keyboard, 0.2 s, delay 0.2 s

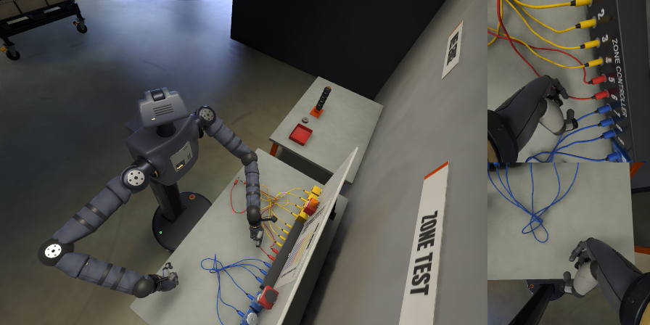R -197 1169 187, 4 64 77, 43 68 -59, 13, tips 17 27 106, 17 67 108, 6 43 74, -10 40 66, -21 39 60. L 220 1236 317, 3 54 -84, -32 -79 -52, 13, tips 17 -27 106, 17 -67 108, 6 -43 74, -10 -40 66, -22 -39 59. Base. Camera 1311, 9 82 57, 99 -11 0

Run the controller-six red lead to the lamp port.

L> a14 r12 w10
